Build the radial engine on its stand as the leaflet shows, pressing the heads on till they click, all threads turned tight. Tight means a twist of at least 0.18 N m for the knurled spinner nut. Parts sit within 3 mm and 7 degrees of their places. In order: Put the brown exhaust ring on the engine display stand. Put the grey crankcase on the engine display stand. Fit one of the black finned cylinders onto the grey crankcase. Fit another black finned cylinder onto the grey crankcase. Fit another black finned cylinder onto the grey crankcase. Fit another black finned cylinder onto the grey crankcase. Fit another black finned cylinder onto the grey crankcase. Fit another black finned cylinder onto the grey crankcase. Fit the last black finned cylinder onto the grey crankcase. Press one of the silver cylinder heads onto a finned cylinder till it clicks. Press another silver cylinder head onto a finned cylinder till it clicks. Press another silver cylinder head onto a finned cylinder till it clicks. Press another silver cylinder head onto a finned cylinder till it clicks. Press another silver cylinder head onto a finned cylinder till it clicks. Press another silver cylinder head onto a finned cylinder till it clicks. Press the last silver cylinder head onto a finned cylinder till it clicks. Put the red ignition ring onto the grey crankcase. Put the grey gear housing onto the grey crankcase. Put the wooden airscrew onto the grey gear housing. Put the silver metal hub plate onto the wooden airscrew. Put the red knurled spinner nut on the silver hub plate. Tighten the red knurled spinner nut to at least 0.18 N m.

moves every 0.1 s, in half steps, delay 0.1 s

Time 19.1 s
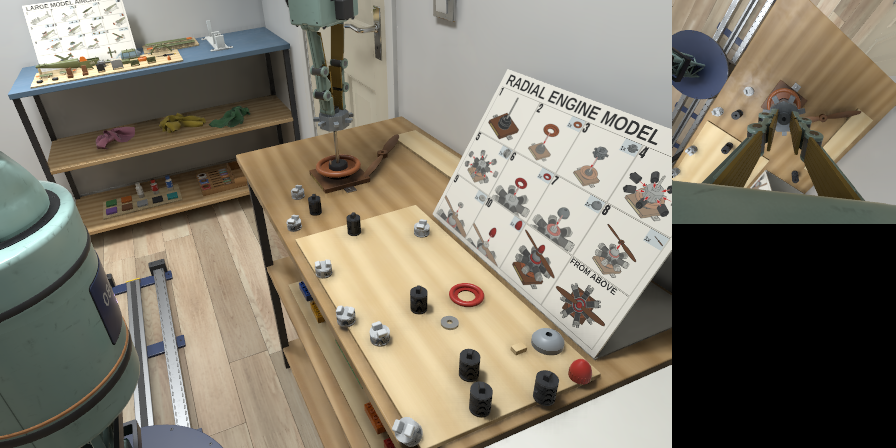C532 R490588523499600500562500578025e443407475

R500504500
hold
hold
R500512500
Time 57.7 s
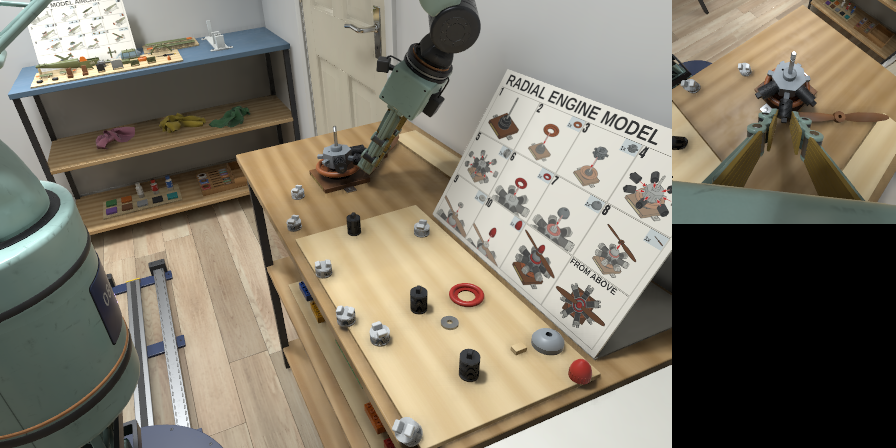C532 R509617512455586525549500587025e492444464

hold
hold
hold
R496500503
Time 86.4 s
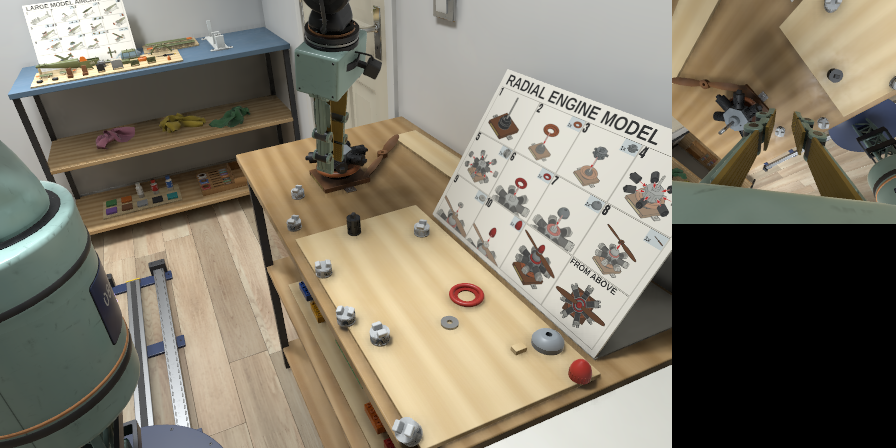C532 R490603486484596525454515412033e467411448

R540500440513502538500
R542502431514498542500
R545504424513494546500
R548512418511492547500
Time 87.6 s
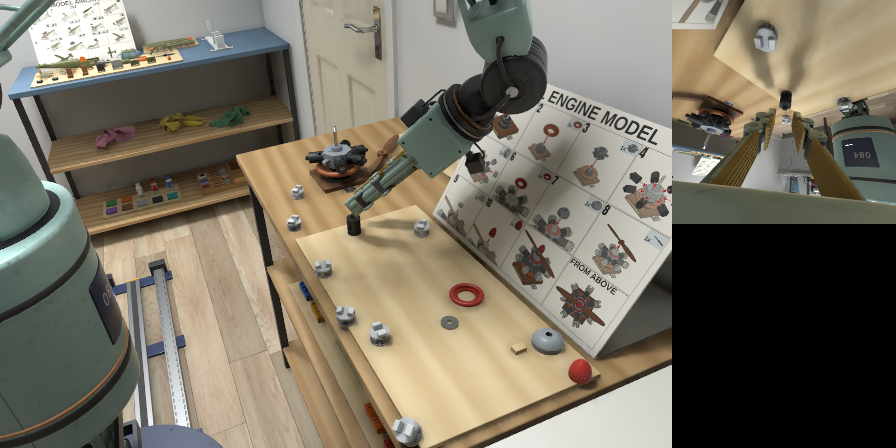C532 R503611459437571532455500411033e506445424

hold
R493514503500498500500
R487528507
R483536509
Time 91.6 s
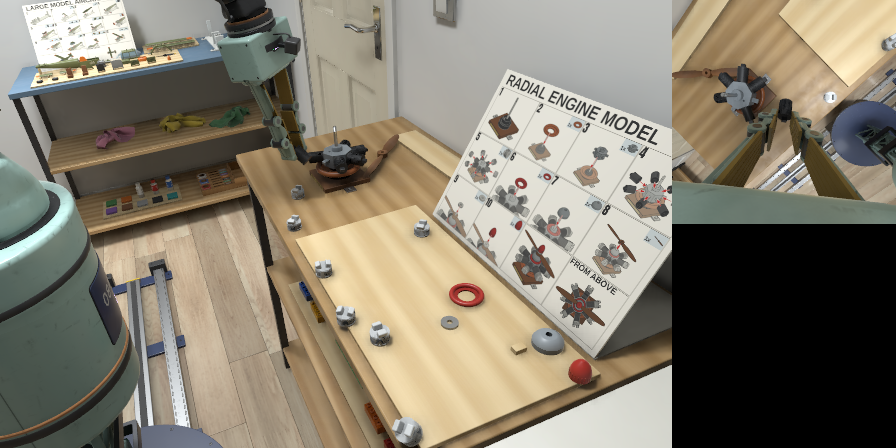C532 R468602503519598505450513415025e434404478

R487502570487502476500
R487506574485506476500
R488510578481510475500
R488514586479514475500
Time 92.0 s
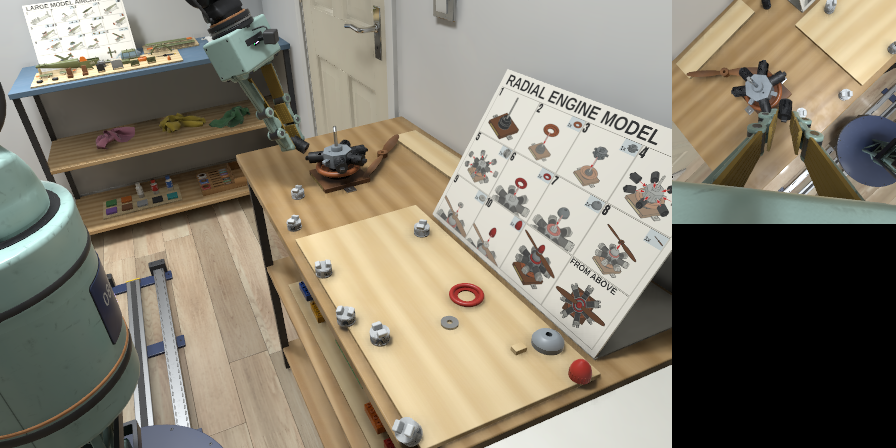C532 R465603519537592492450513414025e418412501

R492518589477520476500
R498520588477526476500
R501524583476532478500
R506526576476534482500
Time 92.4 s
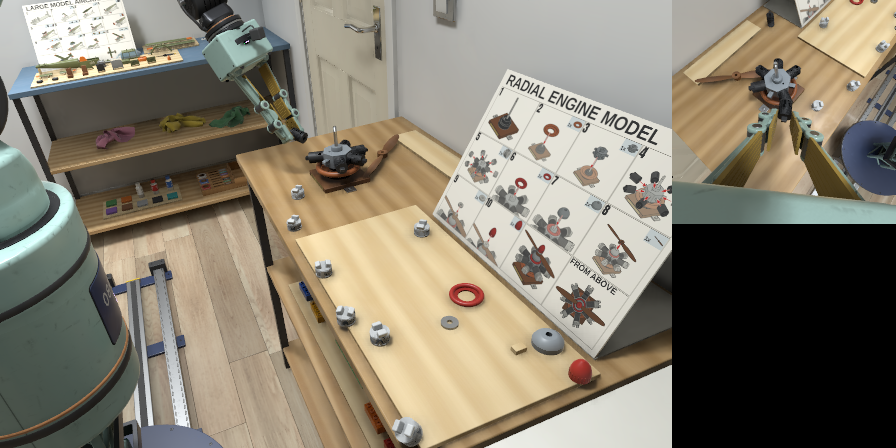C532 R463606537548582469438507422025e409431524

R513532571479534488500
R521538567484530491500
R529544547489524494500
R532546518495514497500
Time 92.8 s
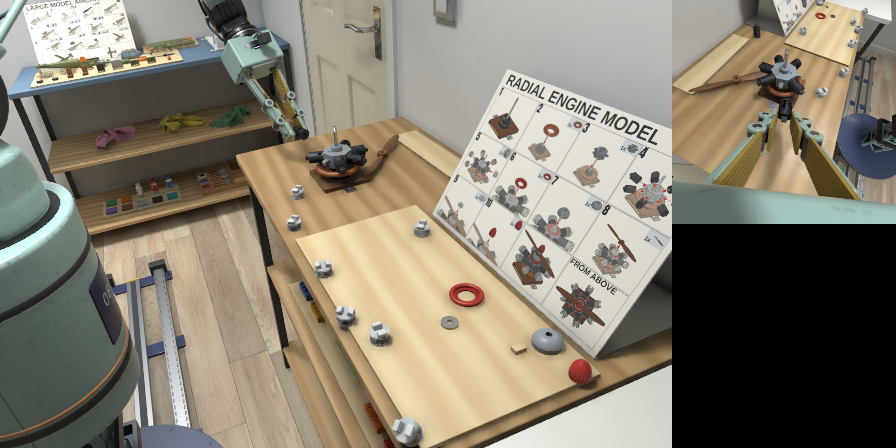C532 R465613552542572445421500439025e412454540

R530536496500506498500
hold
hold
hold
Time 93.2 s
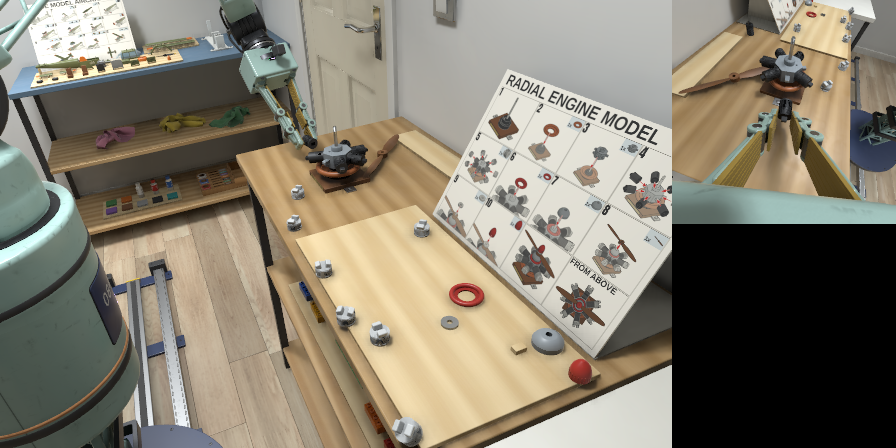C532 R469619553539570441417499444025e416460542

R502500502502498500500
hold
R504500497
R509500492
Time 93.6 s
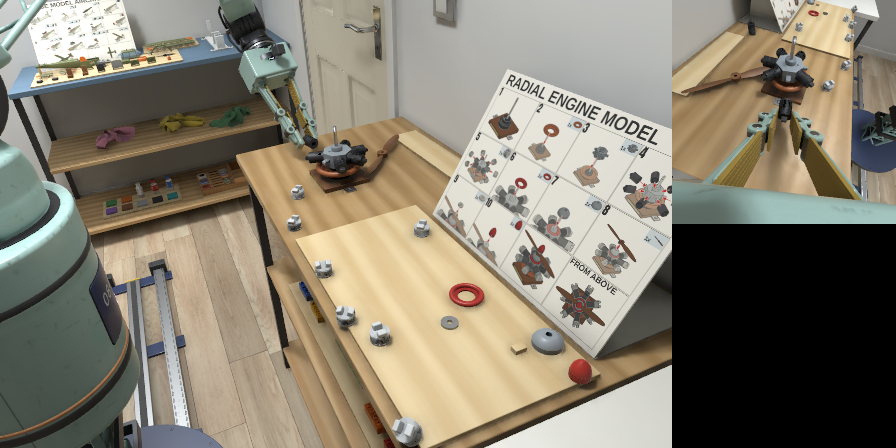C532 R469618553540571442418500443025e416459542

R514500485
R518500476
R523500469
R524498467
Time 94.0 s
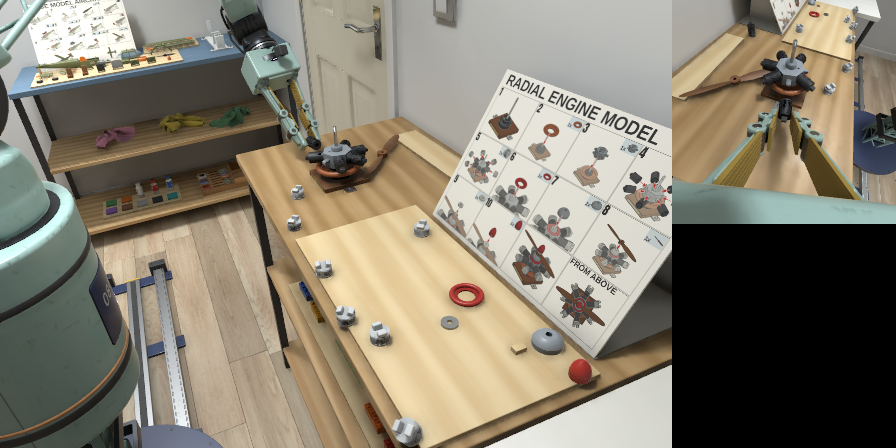C532 R472619549540571442418500443025e419457540

R520498468
R516500475
R513500481
R510500486
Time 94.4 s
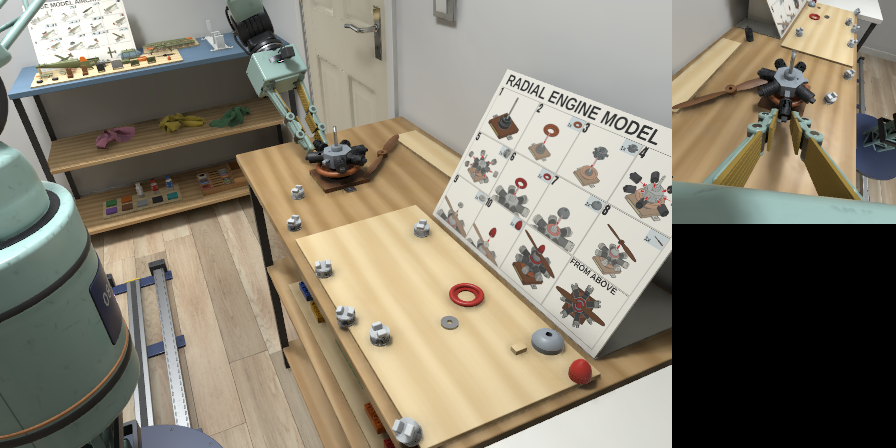C532 R476618543540571443418500443025e422455537

R506500491
R505500493
R505500495
hold
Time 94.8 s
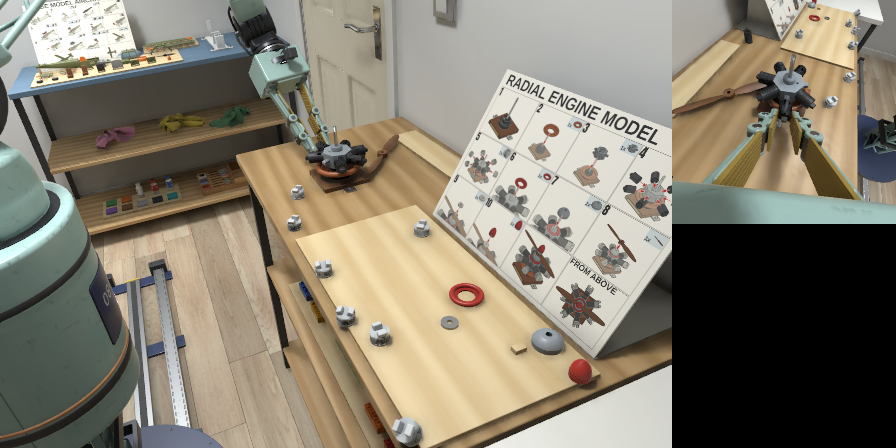C532 R478618541540571442418500443025e423455537

hold
R500500500
hold
hold
R501500496
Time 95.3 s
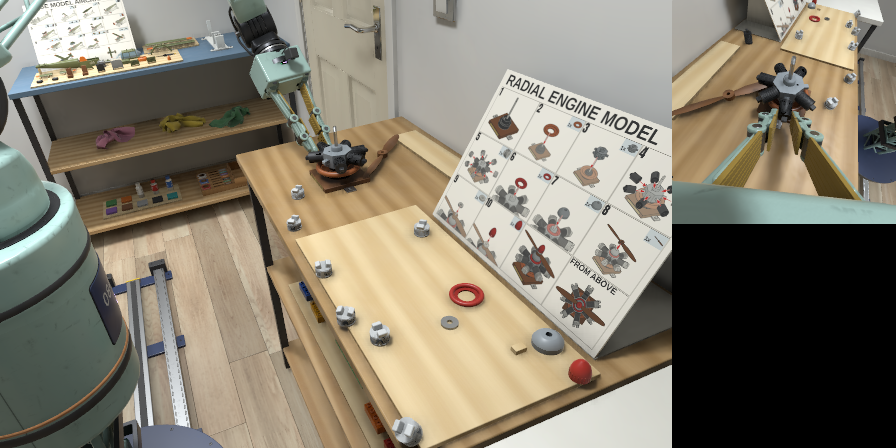C532 R478618541540571442418500443025e423455537

R505500493
R506500491
R505500493
R505500493
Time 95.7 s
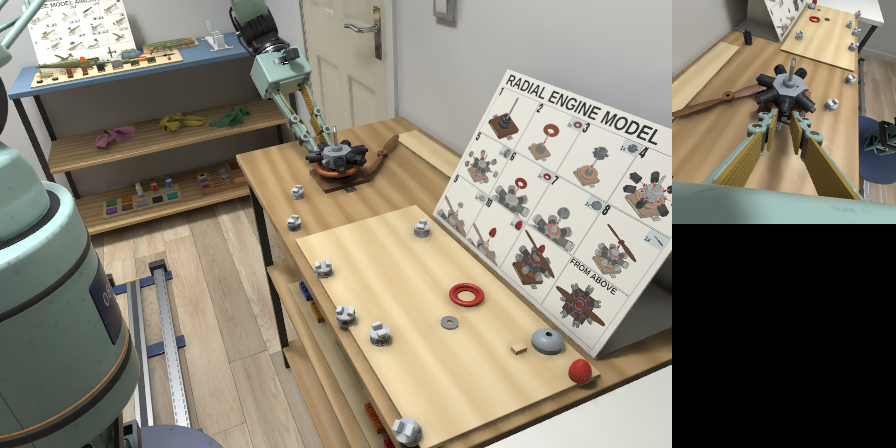C532 R479618539540571442418500443025e424455536

R505500493
hold
R501500496
hold
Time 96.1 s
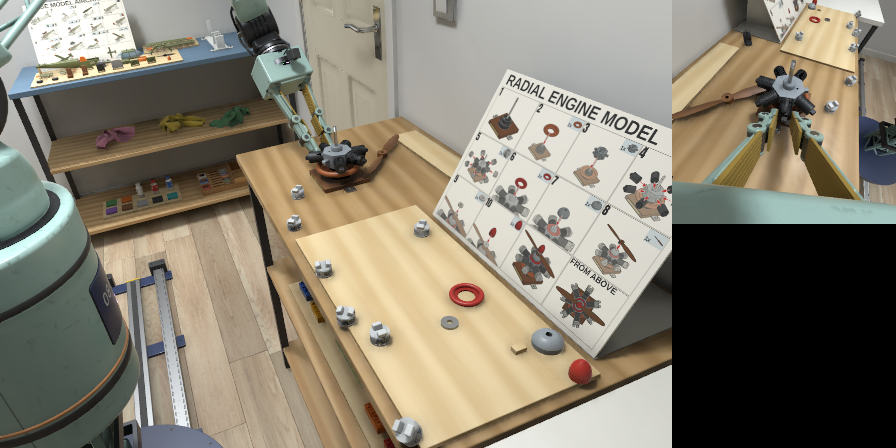C532 R480618538540571442418500443025e425454536

hold
R502502498500500500510
hold
hold
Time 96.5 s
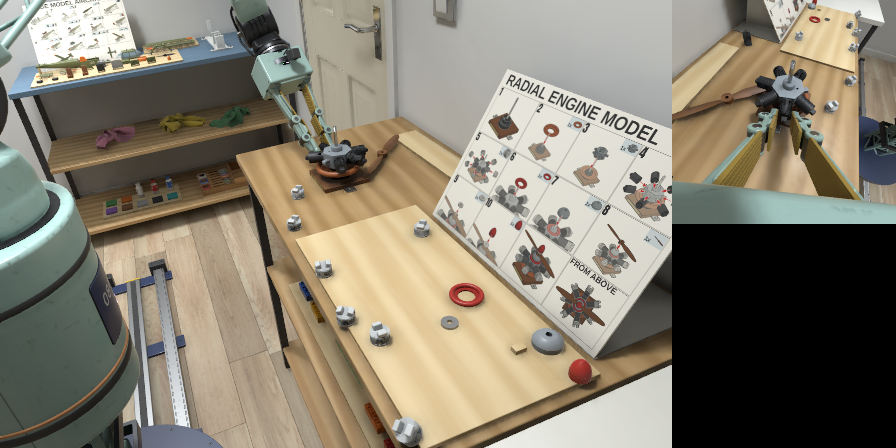C532 R480618538540571442418500443028e425454536

hold
R498494502
R492476512502498498500
R483454519503492495500
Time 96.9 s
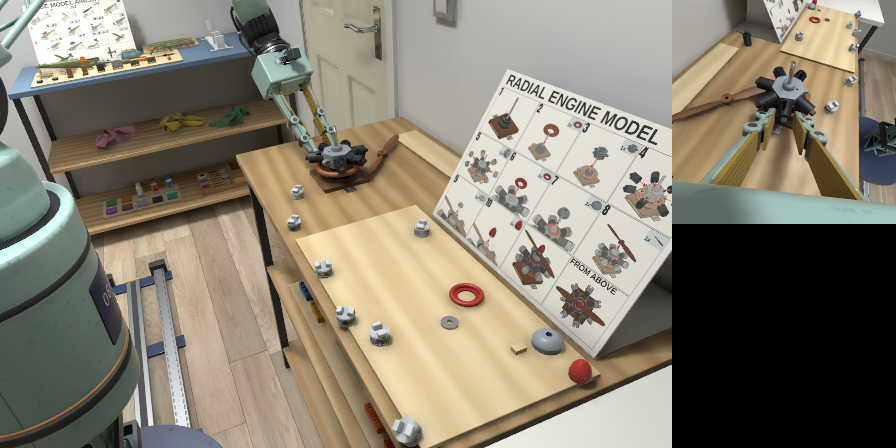C532 R479617539541571443418501442036e424453535

R479432510506478497500
R482424493508462500500
R495430474511452504500
R504446469512446508500
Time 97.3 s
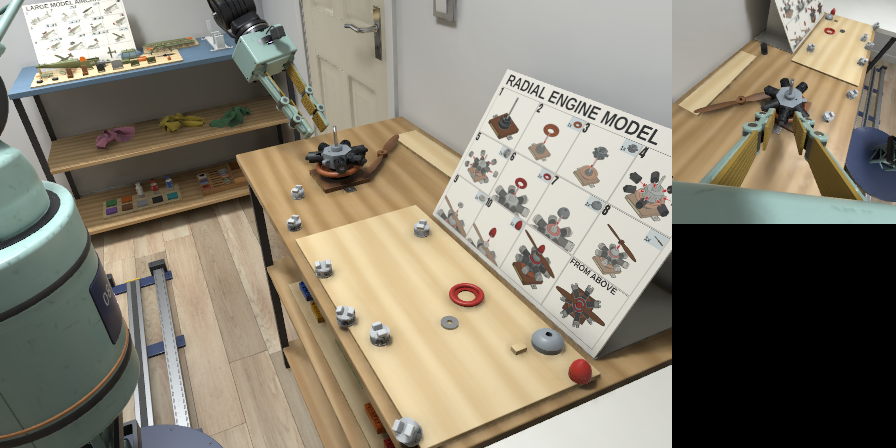C532 R476602538554574459435505424036e414434525

R516458466510446510500
R522462463507446513500
R529468462505448513500
R535472461502452512500
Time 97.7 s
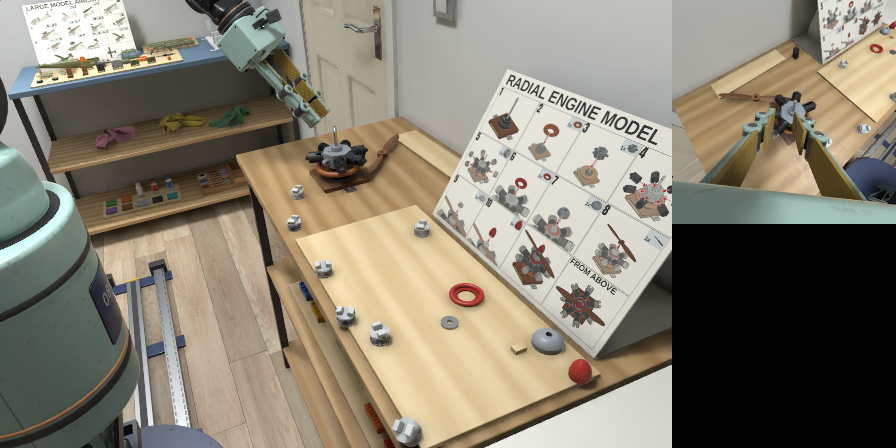C532 R481594531558580487470506405036e415415506

R540474462502454512500
R544478463500456512500
R548482463500458510500
R549488466500460510500
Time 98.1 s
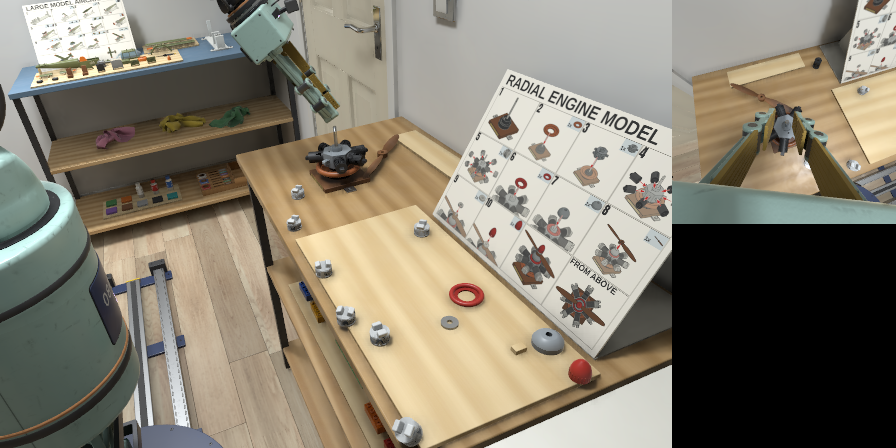C532 R489589523553585506502506400036e425406487

R551492468499460514500
R553496468495462519500
R555498469494462521500
R556500475496460521500
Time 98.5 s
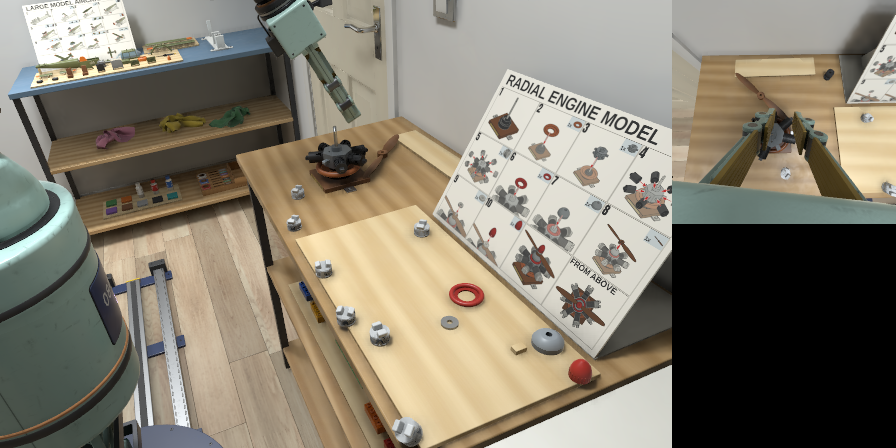C532 R500589516538591517530505405036e437402471

R558502475496456521500
R557504477497456519500
R556504485497456517500
R551506490496456513500
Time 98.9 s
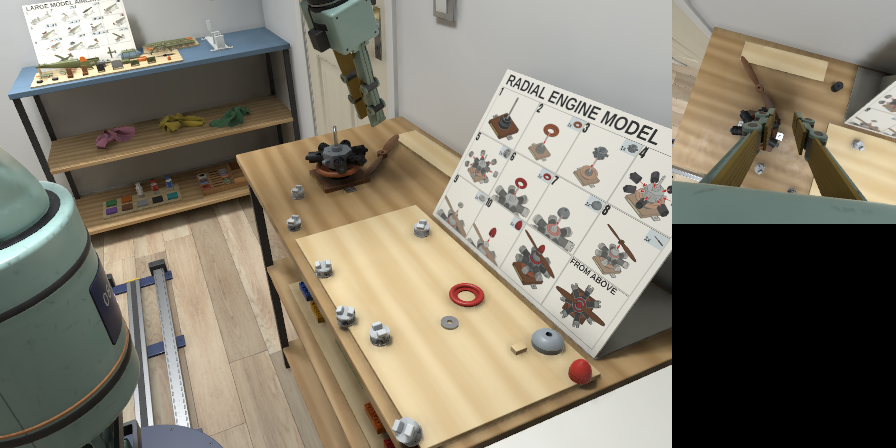C532 R511590511520595523555508417036e448404462

R547508489492458512500
R543510490490458512500
R543514490484456513500
R544518488478454514500
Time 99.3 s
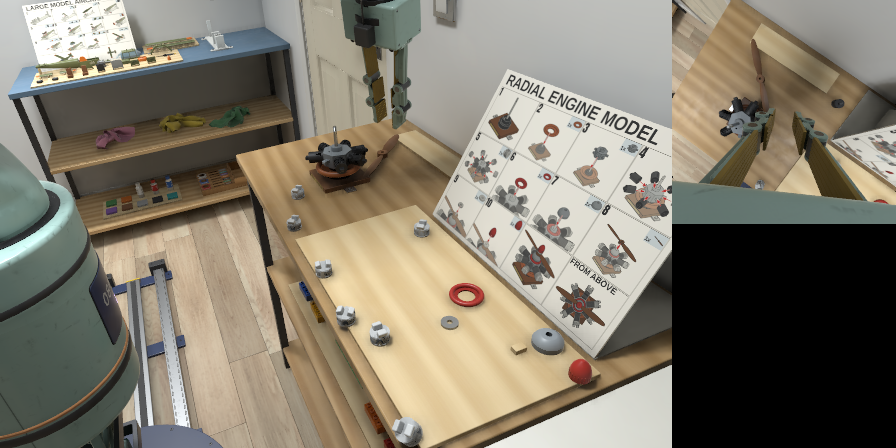C532 R520591509503598520578510438036e460410458

R543518490472454511500
R539516493467456508500
R537516493464458505500
R538518495462458501500
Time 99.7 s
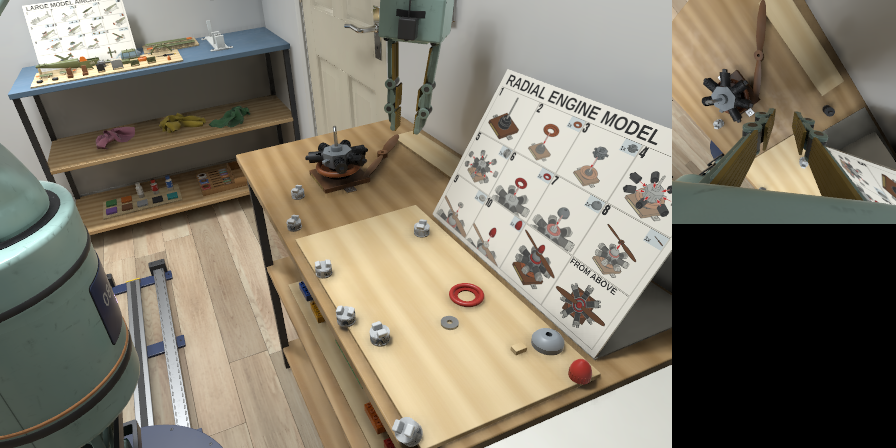C532 R530595506490599495595508469036e472424468

R536520495459458498500
R535520500458458494500
R535522500458460492500
R535522500457460490500
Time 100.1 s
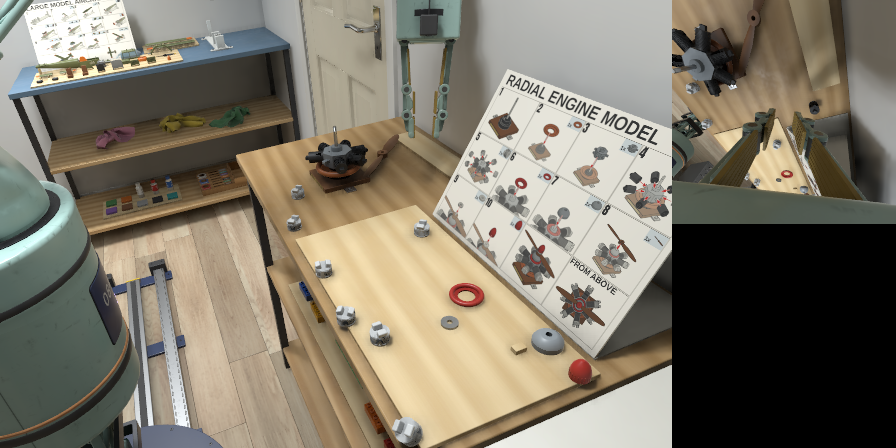C532 R538599504496594465600503497036e475437483

R535526500457458488500
R537530501459458485500
R545540502459460485500
R547550501461464487500
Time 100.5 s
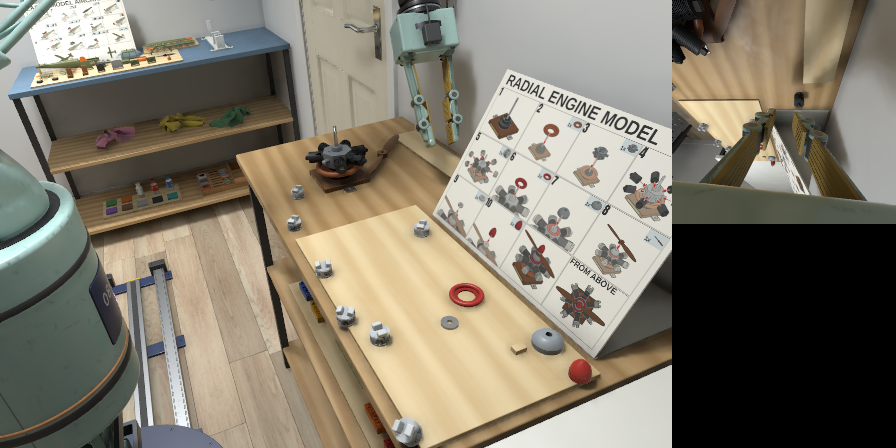C532 R547605504516580442597500525036e475451499

R538556497474476491500
R523552492487488494500
R509532492
R500514500
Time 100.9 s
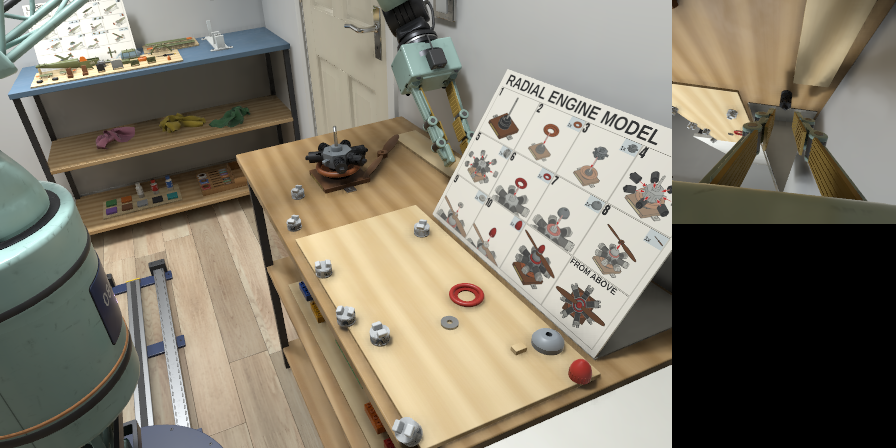C532 R554614502524571434594501535036e478464506

hold
hold
hold
R500502498
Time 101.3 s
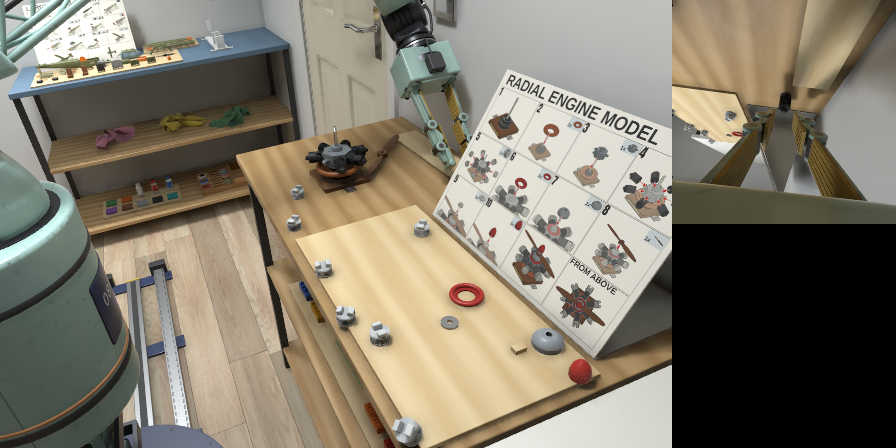C532 R553614502525571434593500536036e477464506

R503514493
R504528487
R505536485
R507536484
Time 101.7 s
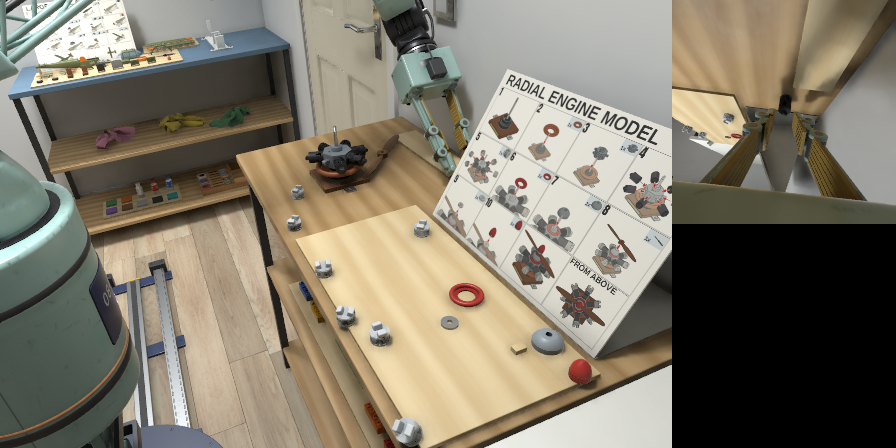C532 R554619500525571434593500536036e479467506

R506528487
R504520489
hold
hold
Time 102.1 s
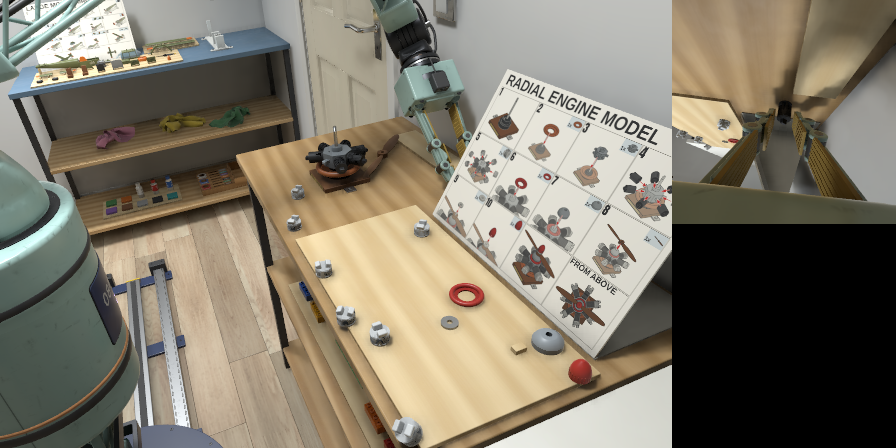C532 R555624498525571434593500536036e481470506

R500500500
hold
R500502498500500500488
hold
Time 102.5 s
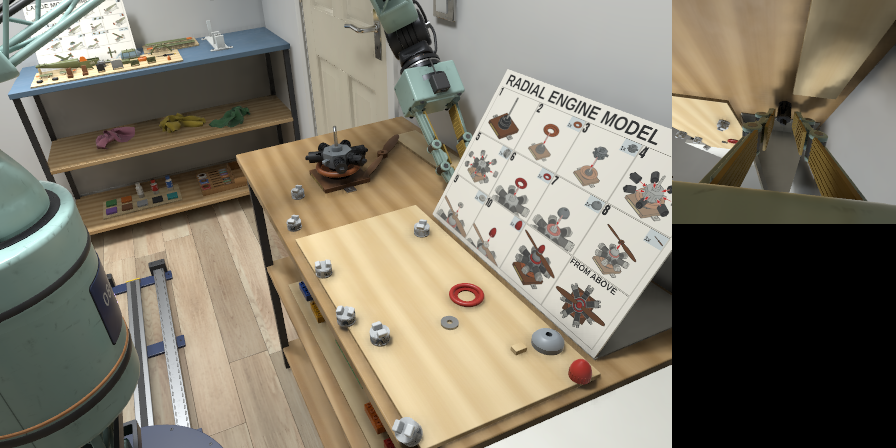C532 R555624498525571434593500536034e481470505

R500500500
hold
hold
hold
R500480500
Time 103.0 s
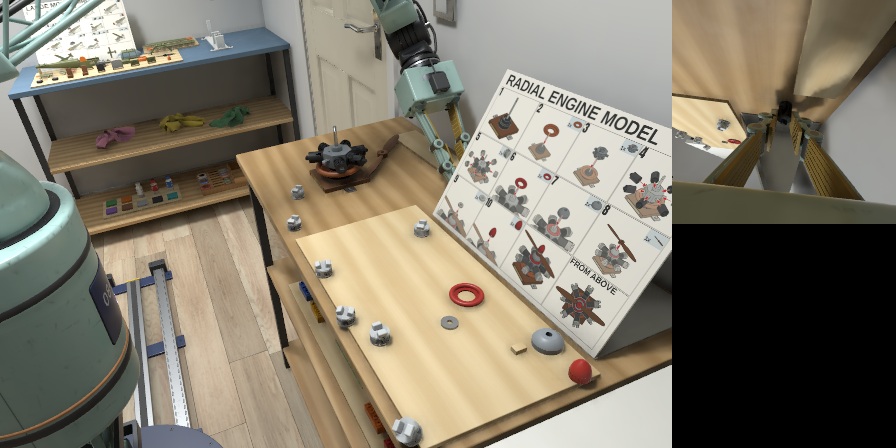C532 R555624498525571434593500536025e481469505

R496462499500496500500
R473456499500484500500
R449466499500472500500
R429480499500462500500
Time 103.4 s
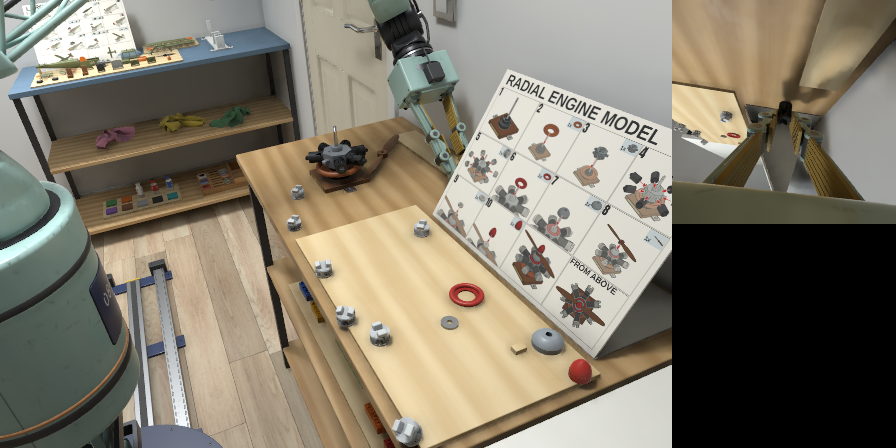C532 R550616497533571438589500546025e475458504

R422490498500458500500
R422502496500458500500
R426512498498462502500
R451528499499476504500
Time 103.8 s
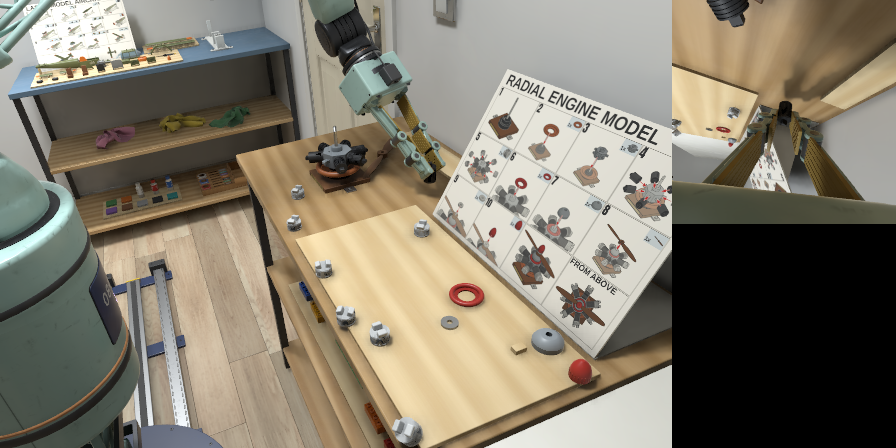C532 R534616497552571451570499572025e462447507

R480540500
R498536500
R502524500500502502500
R502512500
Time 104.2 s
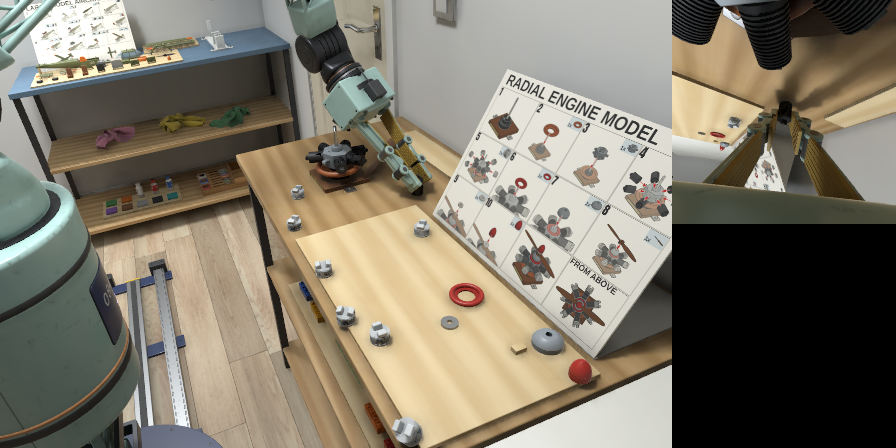C532 R531623497552571453567500574025e463450509

R502512500
hold
hold
R500504500500500500512
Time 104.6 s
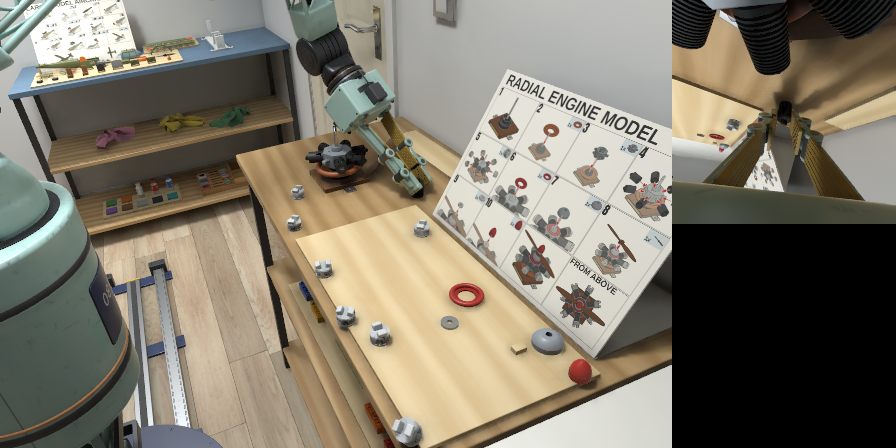C532 R531624497552571453567500574025e463451510

hold
R500504500
hold
R496490503
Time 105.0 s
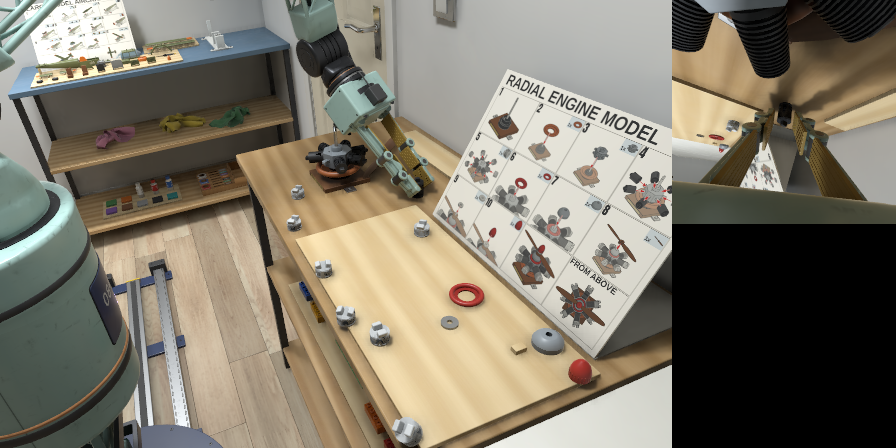C532 R531625497553571453567500574038e464452510

R490472510
R485456515
R485452515
R490464510
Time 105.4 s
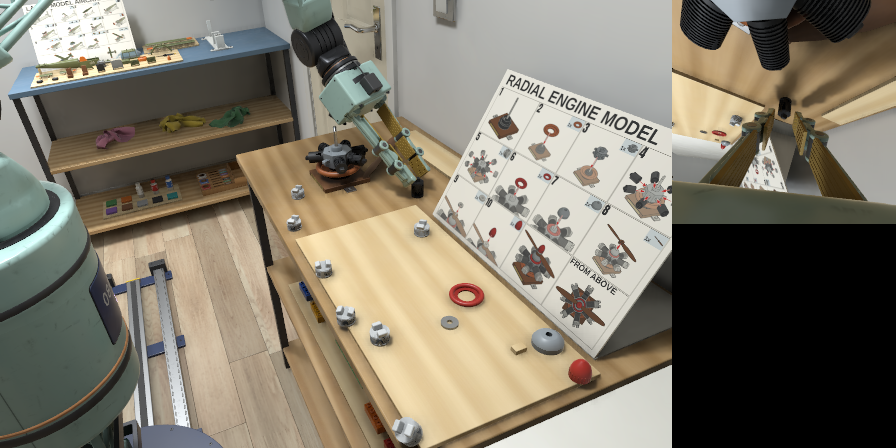C532 R528617500553571454567499575037e459445509

R495484505
R498498502
hold
hold
